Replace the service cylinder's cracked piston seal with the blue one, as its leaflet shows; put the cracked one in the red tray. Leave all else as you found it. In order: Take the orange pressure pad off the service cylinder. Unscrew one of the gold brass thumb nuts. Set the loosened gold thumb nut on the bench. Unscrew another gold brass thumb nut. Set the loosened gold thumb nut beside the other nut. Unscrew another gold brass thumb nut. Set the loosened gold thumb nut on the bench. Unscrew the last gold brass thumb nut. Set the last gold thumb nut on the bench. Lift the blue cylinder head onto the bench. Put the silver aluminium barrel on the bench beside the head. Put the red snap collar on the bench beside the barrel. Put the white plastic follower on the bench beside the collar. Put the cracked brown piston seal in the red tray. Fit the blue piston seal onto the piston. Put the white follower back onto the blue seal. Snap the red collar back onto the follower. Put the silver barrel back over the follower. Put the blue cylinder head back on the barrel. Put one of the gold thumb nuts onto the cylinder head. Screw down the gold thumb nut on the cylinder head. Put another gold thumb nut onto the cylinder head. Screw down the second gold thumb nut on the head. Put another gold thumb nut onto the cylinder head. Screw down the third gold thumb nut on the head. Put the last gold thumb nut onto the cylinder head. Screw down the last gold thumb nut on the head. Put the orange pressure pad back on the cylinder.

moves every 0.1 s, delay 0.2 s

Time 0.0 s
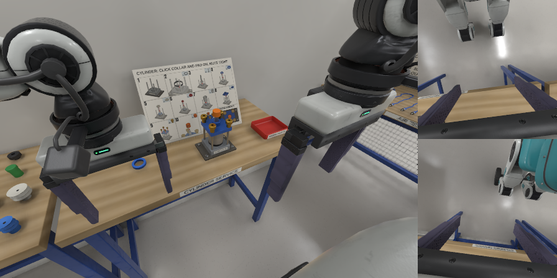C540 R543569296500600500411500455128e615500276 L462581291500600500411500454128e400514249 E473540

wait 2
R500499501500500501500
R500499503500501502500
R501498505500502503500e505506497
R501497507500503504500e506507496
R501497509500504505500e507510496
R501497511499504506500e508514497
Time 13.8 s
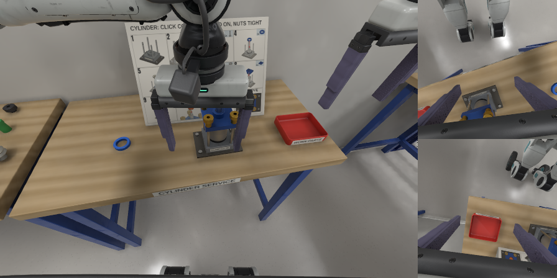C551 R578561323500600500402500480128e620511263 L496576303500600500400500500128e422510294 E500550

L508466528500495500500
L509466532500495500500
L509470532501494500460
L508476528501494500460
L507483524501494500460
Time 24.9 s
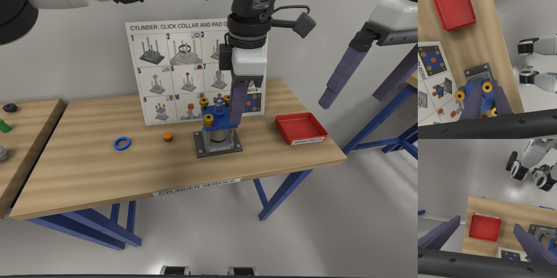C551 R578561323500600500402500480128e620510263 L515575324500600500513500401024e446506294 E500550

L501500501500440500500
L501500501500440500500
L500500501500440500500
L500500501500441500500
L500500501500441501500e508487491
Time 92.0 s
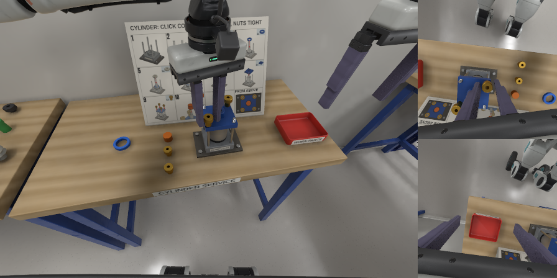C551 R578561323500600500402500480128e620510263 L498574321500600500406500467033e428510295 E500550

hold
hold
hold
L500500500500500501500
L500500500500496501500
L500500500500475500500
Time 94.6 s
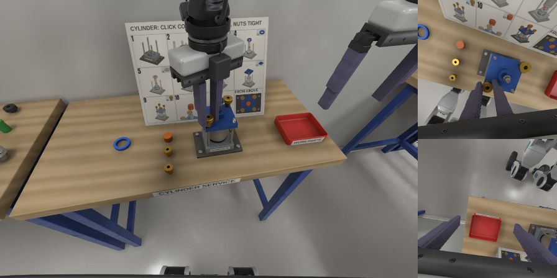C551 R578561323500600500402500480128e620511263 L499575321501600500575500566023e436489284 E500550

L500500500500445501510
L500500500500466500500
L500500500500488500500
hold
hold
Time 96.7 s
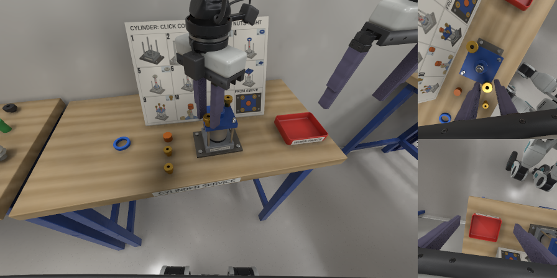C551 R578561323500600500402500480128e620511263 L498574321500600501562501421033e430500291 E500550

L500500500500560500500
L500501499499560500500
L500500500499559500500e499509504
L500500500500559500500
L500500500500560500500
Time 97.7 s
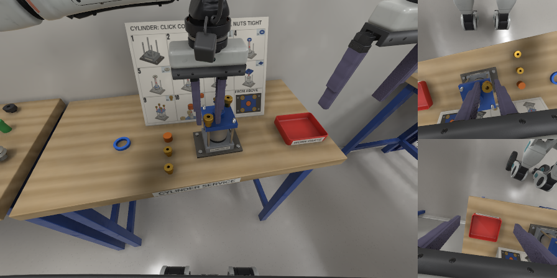C551 R578561323500600500402500480128e620511263 L498575321500600500400500498033e428513296 E500550

hold
hold
L500500500500496501500
L500500500500475501500e501492497
L500500500500453500500
L500500500500443500500
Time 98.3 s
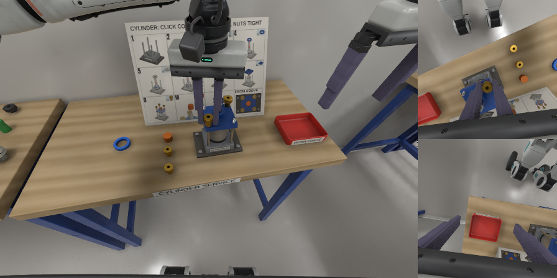C551 R578561323500600500402500480128e620511263 L498575321500600500400500508024e428513296 E500550

L500500500500441500500
L500500500500440500500e502488496
L500500500500440500500
L500500500500441500500
L500500500500441500500
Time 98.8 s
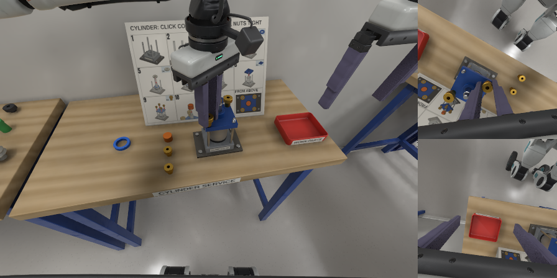C551 R578561323500600500402500480128e620511263 L499574321500600500442500419024e429508294 E500550

L500500500500440500500e503487494
L500500500500440500500
L500500500500440500500
L500500500500441500500
L500500500500441500500e506485493
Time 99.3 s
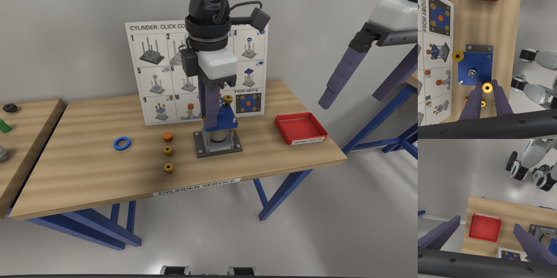C551 R578561323500600500402500480128e620511263 L499574321500600500548500412024e430501291 E500550

L500500500500440500500
L500500500500440500500
L500500500500441500500
L500500500500441500500
L500500500500440500500e511484489
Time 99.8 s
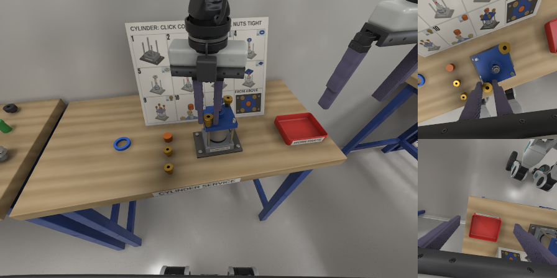C551 R578561323500600500402500480128e620511263 L499574321500600500600500505024e433494288 E500550

L500500500500440500500
L500500500500441501500
L500500500500441501500
L500500500500444500510
L500500500500465500509
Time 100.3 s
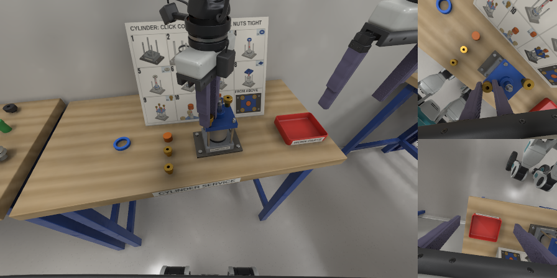C551 R578561323500600500402500480128e620511263 L498574321500600500539500592024e438486282 E500550

hold
hold
L500500500500500500500
hold
hold
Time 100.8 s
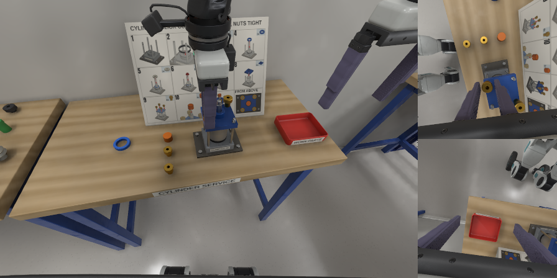C551 R578561323500600500402500480128e620511263 L499574321500600500487500599033e441483279 E500550

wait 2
L499500500500525501500
L499500500500550501500
L500501500500559500500
L500501500500559499500
L500500500499559500500e491513510
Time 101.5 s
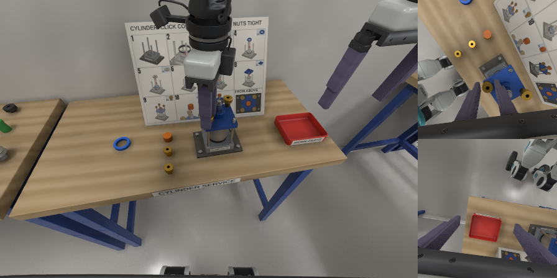C551 R578561323500600500402500480128e620511263 L498574321499600500533500594033e439486281 E500550

L500500500500560500500
L501500500500560500500
L500500500500559500500
L500500500500559500500
L500500500500560500500
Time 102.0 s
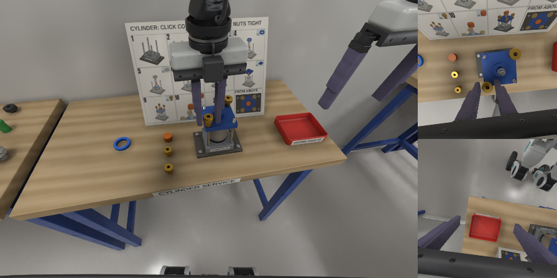C551 R578561323500600500402500480128e620511263 L498575321500600500598500522033e433493287 E500550

L500500500499560500500e496512506
L500500500499559500500
L500500500500559500500
L500501500500559500500
L500501500500559500500
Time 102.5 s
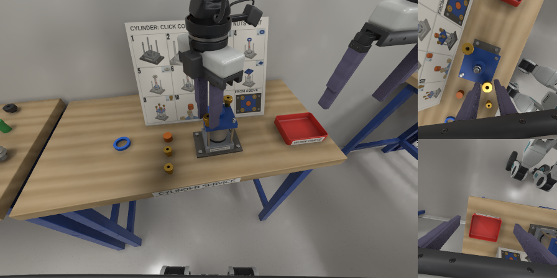C551 R578561323500600500402500480128e620511263 L498574321500600500562500422033e430501291 E500550

L500500500500560500500e498509504
L500500500500560500500
L500500500499559500500
L500500500499559500500
L500500500500560500500
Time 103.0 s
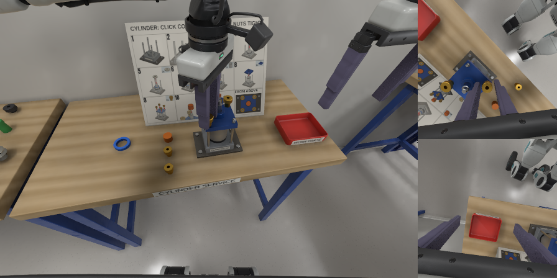C551 R578561323500600500402500480128e620511263 L498575321500600500447500415033e429507294 E500550

L500500500500560500500e500507502
L500500500500555501467
L500500500500535500500
hold
hold
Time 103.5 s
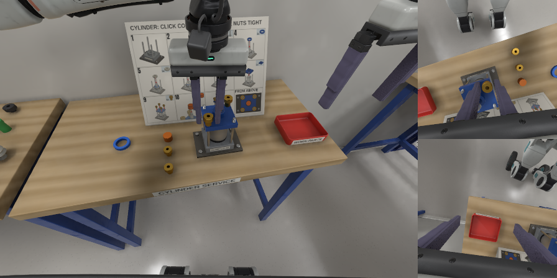C551 R578561323500600500402500480128e620511263 L499574321500600500400500504033e428512296 E500550

L500500500500496501500
L500500500500475501500
L500500500500452500500
L500500500500442500500
L500500500500441500500e501488496
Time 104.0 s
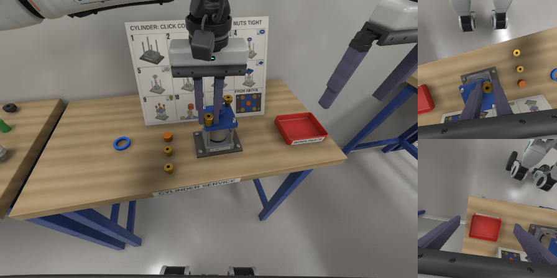C551 R578561323500600500402500480128e620510263 L499574321500600500401500483023e428512296 E500550

L500500500500441500500
L500500500500440500500
L499500500500440501500
L499500500500440501500e503487495
L499500500500440500500
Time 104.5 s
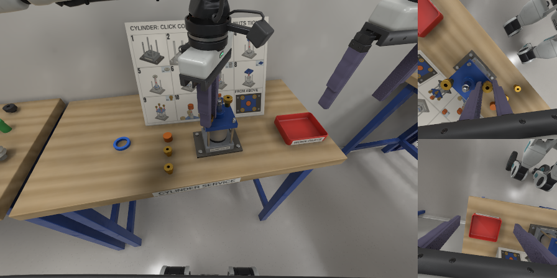C551 R578561323500600500402500480128e620511263 L499574321500600500461500408023e429507294 E500550

L499500500500441501500
L499500500500441501500
L500500500501440500500e505484492
L499500500501440501500
L499500499500441501500
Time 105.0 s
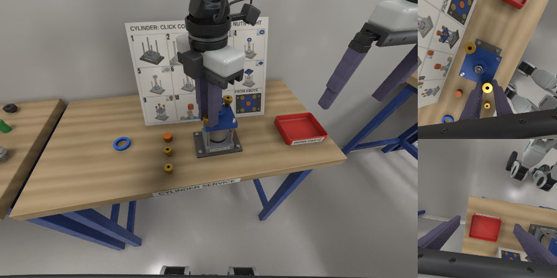C551 R578561323500600500402500480128e620511263 L499574321500600500566500425023e430501291 E500550

L499500499500441501500
L500500499500441501500
L500500499500440501500e510484490
L500500499500440501500
L500500499500441501500
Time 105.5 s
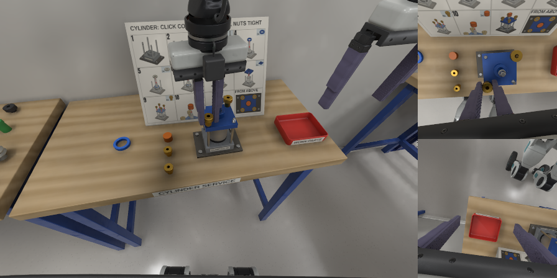C551 R578561323500600500402500480128e620511263 L499574321500600500593500538023e433493287 E500550

L500500499500441501500
L500500499500440500500
L500500499500444500510
L500500500500466501500
L500500500500488501500
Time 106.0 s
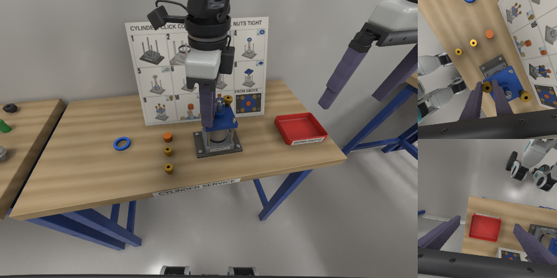C551 R578561323500600500402500480128e620511263 L498574321500600500506500600023e438485281 E500550

hold
hold
L500500500
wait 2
L500500500499525499500
L500500500499550499500e489511510
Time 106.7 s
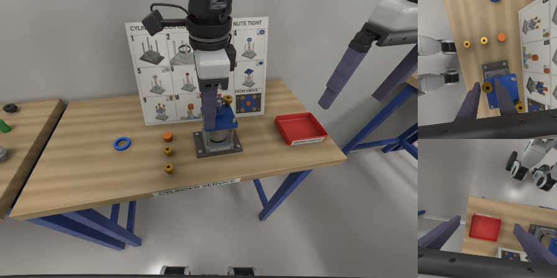C551 R578561323500600500402500480128e620511263 L498574321499600500486500599033e441483279 E500550

L500500501500559500500
L501500500500559500500
L500500500500559500500
L499500501500560500500
L500500500500560500500
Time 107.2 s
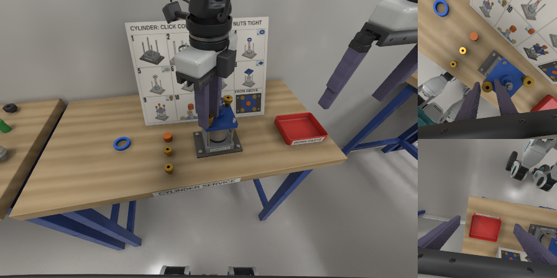C551 R578561323500600500402500480128e620511263 L499574321500600500562501578033e436489284 E500550

L500500500500559499500
L500501500500559499500e494512507
L500501500500559500500
L501500500500560500500
L500500500500560500500
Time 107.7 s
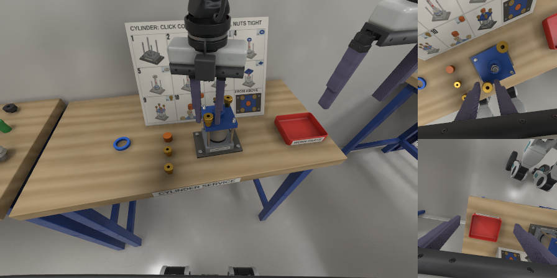C551 R578561323500600500402500480128e620511263 L498574321500600500597500478033e431497289 E500550

L499500500500559500500
L500500500500559500500e497511505
L500500500500560500500
L500500500500560500500
L500500500499559500500
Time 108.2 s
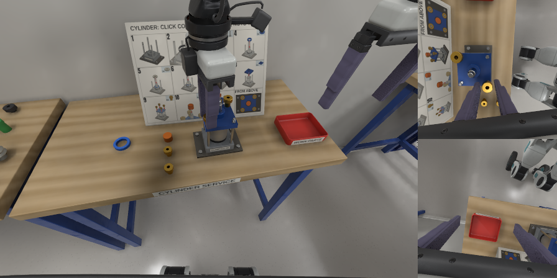C551 R578561323500600500402500480128e620511263 L498574321500600500522500403033e429504292 E500550

L500500500499559500500e500508503
L500500500500560500500
L500500500500560500500
L500501500500559500500
L500501500500555500467
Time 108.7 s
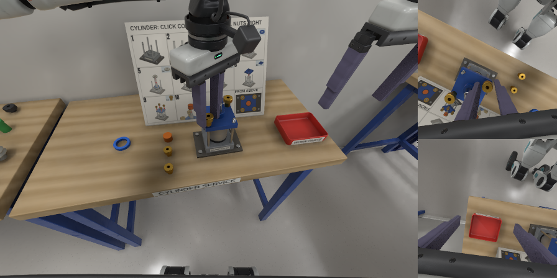C551 R578561323500600500402500480128e620511263 L498574321500600500422500438033e428509295 E500550

L500500500500535500500
hold
hold
L500499500500496500500
L500499500500475500500e500493498
